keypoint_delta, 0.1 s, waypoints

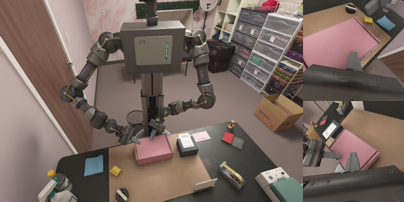R -98 795 530, 73 67 -11, -36 25 -90, 0. L -18 861 611, -45 67 -60, -80 0 60, 0. Base. Camera 1709, -1 65 76, 100 2 0

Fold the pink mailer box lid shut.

R510493494497504506504494494 L500501499502503501502503501 B500500500
